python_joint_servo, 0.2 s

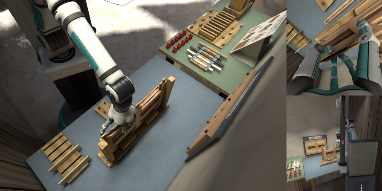R joints -17 21 102 -3 57 -3, 568 143 252, 2 -4 -100, 93 37 0, 18, tips 0 -17 147, 89 -29 145, 10 14 147, -10 14 147, -89 -29 145. Torso joints 649. Base. Camera 845 70 934, -46 27 -85, 44 89 5
arm.servo_j([-0.294, 0.370, 1.776, -0.055, 0.988, -0.057])
arm.gripper.move(0.018)
arm.move_thumb(0.000, -0.017, 0.147)
arm.move_index(0.089, -0.029, 0.145)
arm.move_middle(0.010, 0.014, 0.147)
arm.move_ring(-0.010, 0.014, 0.147)
arm.move_little(-0.089, -0.029, 0.145)
torso.move(0.649)
base.move(0.000, 0.000, 0.000)

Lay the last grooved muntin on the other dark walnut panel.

arm.servo_j([-0.293, 0.400, 1.799, -0.056, 0.934, -0.056])
arm.gripper.move(0.003)
arm.move_thumb(0.000, 0.000, 0.137)
arm.move_middle(0.011, 0.001, 0.142)
arm.move_ring(-0.010, 0.003, 0.143)
arm.move_little(-0.089, -0.030, 0.145)
